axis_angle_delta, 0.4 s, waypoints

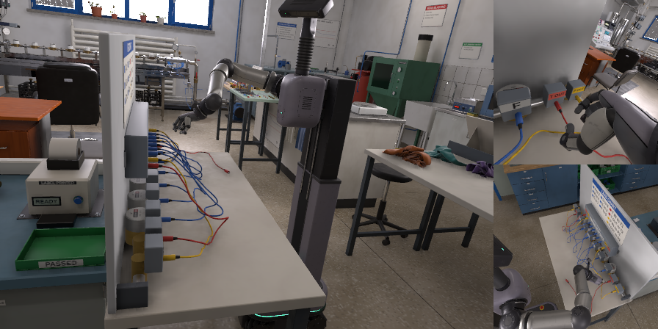R 559 -17 983, 43 27 -86, 54 -84 0, 12, tips 14 22 90, 14 57 92, 5 36 62, -8 34 55. Base. Camera 674 1392 1352, -28 -91 -32, -96 25 10

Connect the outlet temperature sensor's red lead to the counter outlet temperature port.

position: -7.7 3.4 -3.3; rotation: 0.01 -0.01 1.00 27.2; gripper: 1.2; thumb: 0.0 0.0 0.0; index: 0.0 0.1 0.0; middle: 0.0 0.0 0.0; ring: 0.0 0.0 0.0
base: 0.0 0.0 0.0
